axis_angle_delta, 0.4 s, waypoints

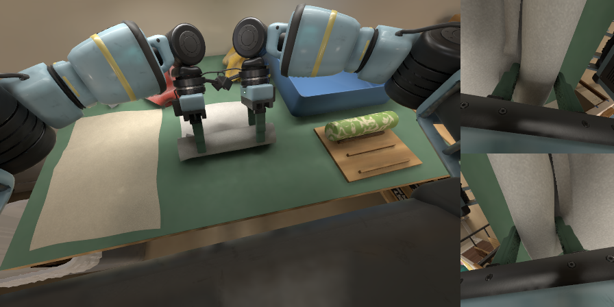R 477 -142 32, -55 1 -84, 84 -1 -55, 52. L 477 5 32, -54 1 -84, -84 0 54, 52. Base. Head -12 58. Camera 214 -15 387, 52 -11 -85, -21 -98 0

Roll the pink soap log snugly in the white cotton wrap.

right position: -0.5 0.0 0.0; rotation: -0.05 0.24 -0.97 0.3; gripper: 5.0
left position: -0.6 0.0 0.1; rotation: -0.26 0.91 -0.33 0.2; gripper: 5.0
base: 0.0 0.0 0.0
head: 0.1 -0.1
